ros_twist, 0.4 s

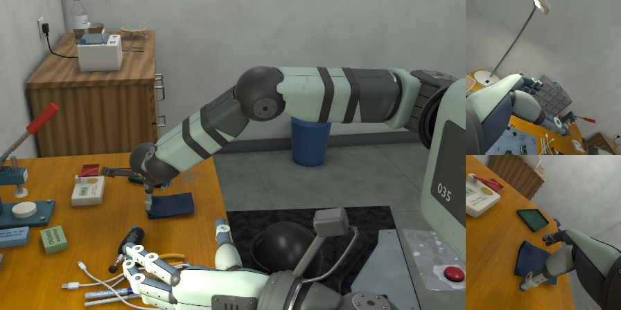R 565 -462 57, 9 -21 -97, -32 -93 17, 81, tips 12 -10 103, 20 88 105, 5 87 105, -8 34 56. L 523 111 334, 32 -95 3, -95 -32 4, 81, tips 13 10 103, 18 -89 104, 3 -89 105, -11 -90 102. Camera 527 520 628, -13 -89 -44, -99 14 0

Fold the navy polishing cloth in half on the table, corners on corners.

right_twist: {linear: {x: -0.021, y: -0.021, z: 0.000}, angular: {x: -0.09, y: 0.01, z: 0.31}}
right_gripper: {position: 0.056}
right_thumb: {thumb_x: 0.000, thumb_y: 0.024, thumb_z: 0.001}
right_index: {index_x: 0.000, index_y: -0.034, index_z: 0.000}
right_middle: {middle_x: 0.000, middle_y: -0.036, middle_z: 0.000}
right_ring: {ring_x: 0.000, ring_y: 0.000, ring_z: 0.000}
left_twist: {linear: {x: 0.000, y: 0.000, z: 0.000}, angular: {x: 0.00, y: 0.00, z: 0.00}}
left_gripper: {position: 0.081}
left_thumb: {thumb_x: 0.000, thumb_y: 0.000, thumb_z: 0.000}
left_index: {index_x: 0.000, index_y: 0.000, index_z: 0.000}
left_middle: {middle_x: 0.000, middle_y: 0.000, middle_z: 0.000}
left_ring: {ring_x: 0.000, ring_y: 0.000, ring_z: 0.000}
